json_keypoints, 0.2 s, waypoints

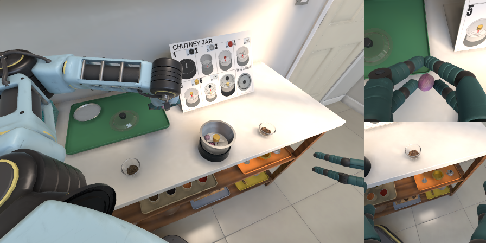R 501 -200 185, 63 44 -65, 57 -82 0, 112, tips 19 -79 123, 19 79 123, -19 79 123, -19 -79 123. L 445 329 174, 42 44 -79, 73 -68 0, 0, tips 19 5 131, 19 -8 130, -19 -17 130, -19 19 130. Base. Head 32 48. Camera 119 43 545, 56 36 -74, 54 -84 0
{"right": {"points": [425.7, -252.3, 262.5, 463.2, -145.9, 185.0, 538.7, -253.8, 185.3], "thumb": [18.6, -79.3, 123.0], "index": [18.6, 79.3, 123.2], "middle": [-18.6, 79.4, 122.5], "ring": [-18.6, -78.8, 123.4]}, "left": {"points": [394.9, 276.1, 269.5, 452.2, 322.5, 174.3, 437.6, 336.2, 174.3], "thumb": [18.5, 4.9, 130.7], "index": [18.6, -8.3, 130.2], "middle": [-18.6, -17.5, 130.3], "ring": [-18.6, 19.1, 130.2]}, "base": [0.0, 0.0, 0.000], "head": [0.566, 0.838]}

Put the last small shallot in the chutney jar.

{"right": {"points": [425.7, -252.8, 262.5, 463.2, -146.2, 185.1, 538.7, -254.1, 185.3], "thumb": [19.1, -79.5, 122.6], "index": [18.6, 79.5, 123.3], "middle": [-18.6, 79.5, 122.5], "ring": [-18.6, -78.8, 122.9]}, "left": {"points": [399.0, 191.5, 261.6, 461.4, 229.9, 166.0, 448.7, 245.4, 166.1], "thumb": [18.5, 3.1, 129.9], "index": [18.6, -4.8, 129.6], "middle": [-18.6, -14.8, 129.6], "ring": [-18.6, 17.0, 129.6]}, "base": [-0.1, 0.2, 0.000], "head": [0.563, 0.836]}
